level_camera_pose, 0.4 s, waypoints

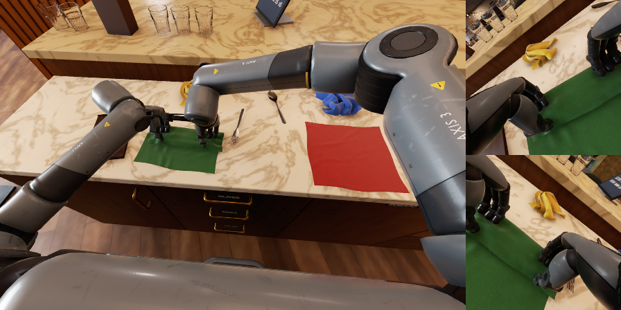R -95 498 408, -7 99 -14, 8 15 99, 26, tips 17 25 124, 25 67 125, 6 67 125, -15 69 121. L -247 498 433, 5 99 -14, -8 -14 -99, 26, tips 17 -25 124, 25 -68 124, 6 -68 124, -14 -68 121. Base. Head 5 56. Camera 529, 0 83 56, 100 0 0
R476624352493599486508515599026t500500500i500500500m500500500r500500500 L438624358505599486492486401026t500500500i500500500m500500500r500500500 B500500500 E500500

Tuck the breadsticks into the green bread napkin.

R477625356492599486508514599027t500499500i500501500m500503502 L438624361505599487492487401027t500501500m500497501 B499500500
